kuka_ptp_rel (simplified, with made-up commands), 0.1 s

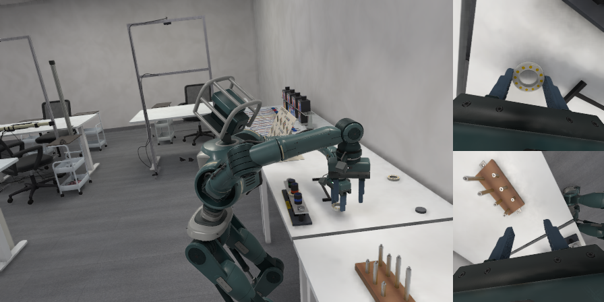R joints 140 40 -129 74 -55 97 115, 499 -315 268, 1 1 -100, -100 3 -1, 55. L joints 91 20 -90 89 -88 90 -80, 474 43 46, 0 0 -100, -51 86 0, 55. Torso joints 319. Base. Camera 460 -1242 747, -32 89 -32, 95 30 -11

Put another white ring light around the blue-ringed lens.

L: PTP_REL {A1 1.32, A2 0.07, A3 1.11, A4 1.20, A5 1.26, A6 1.45, A7 -2.50}
L: GRIP(44.6)
